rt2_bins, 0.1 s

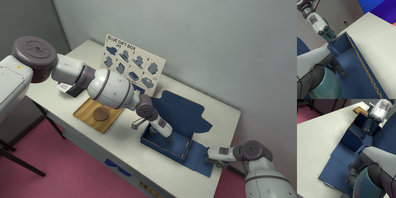R 687 -279 10, 0 -7 -100, -8 99 -8, 4, tips 24 24 134, 29 44 97, 9 54 93. L 657 6 23, 9 2 -100, -15 99 0, 48, tips 23 -11 154, 21 -105 154, 8 -54 93. Camera 264 -98 883, 53 28 -80, 54 -84 7

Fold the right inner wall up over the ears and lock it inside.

0 128 128 127 128 128 128 245 128 128 128 128 129 127 128 128 128 128 128 128 128 128 128 185 128 128 128 128 128 128 128 128 128
